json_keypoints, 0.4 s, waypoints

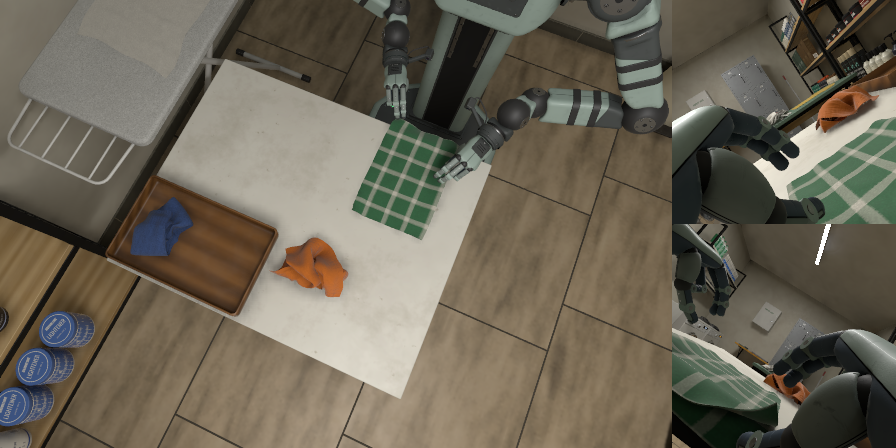R 278 -85 30, 67 43 -61, 65 6 76, 50, tips 12 8 105, 20 71 105, 5 71 105, -8 33 55. L 403 63 62, 53 -43 -73, -79 6 -61, 34, tips 13 -16 104, 20 -63 105, 5 -63 105, -8 -34 55. Base. Camera 867 10 1065, -24 -12 -96, -41 91 -1
{"right": {"points": [198.1, -136.5, 102.6, 255.4, -87.0, 3.1, 300.9, -82.5, 56.2], "thumb": [12.5, 8.1, 104.6], "index": [19.6, 70.8, 105.0], "middle": [5.2, 70.6, 105.0], "ring": [-8.1, 33.4, 55.0]}, "left": {"points": [338.8, 114.4, 149.5, 381.4, 64.9, 45.3, 423.9, 61.4, 78.3], "thumb": [12.5, -16.0, 104.4], "index": [19.9, -62.5, 105.3], "middle": [5.3, -62.7, 105.1], "ring": [-8.4, -34.0, 55.1]}, "base": [0.0, 0.0, 0.000]}

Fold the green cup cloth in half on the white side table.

{"right": {"points": [203.2, -136.5, 101.3, 262.8, -86.8, 3.2, 307.2, -82.4, 57.7], "thumb": [12.6, 7.8, 104.6], "index": [19.5, 71.1, 105.0], "middle": [5.1, 70.8, 105.0], "ring": [-8.1, 33.4, 55.1]}, "left": {"points": [440.4, 115.5, 146.9, 480.7, 66.1, 41.6, 524.2, 62.6, 74.0], "thumb": [12.7, -15.9, 104.4], "index": [19.8, -62.6, 105.3], "middle": [5.3, -63.0, 104.9], "ring": [-8.4, -34.1, 54.6]}, "base": [0.1, 0.0, 0.000]}
